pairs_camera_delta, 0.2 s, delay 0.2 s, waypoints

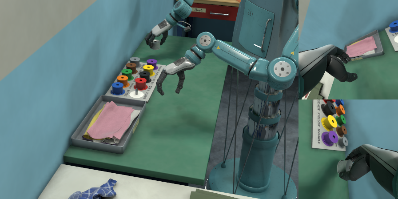R 32 -276 2166, -20 61 77, -90 21 -39, 41, tips 15 17 124, 21 73 125, 4 74 125. L 76 -35 1621, -14 88 44, 93 -3 37, 50, tips 15 -15 124, 21 -79 125, 4 -79 125. Base. Camera 917, 2 -87 -49

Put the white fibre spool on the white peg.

R: position x=-16 y=+33 z=-62 rotation rx=-0.1 ry=+0.3 rz=+0.3 grip=-14 thumb thumb_x=+1 thumb_y=+12 thumb_z=-2 index index_x=+0 index_y=-7 index_z=-1 middle middle_x=+0 middle_y=-5 middle_z=-1 | L: position x=-1 y=+0 z=+0 rotation rx=+0.1 ry=+0.0 rz=-0.1 grip=-1 thumb thumb_x=+0 thumb_y=+0 thumb_z=+0 middle middle_x=+0 middle_y=+0 middle_z=+0 | base forward=+0 left=+0 turn_left=+0.0
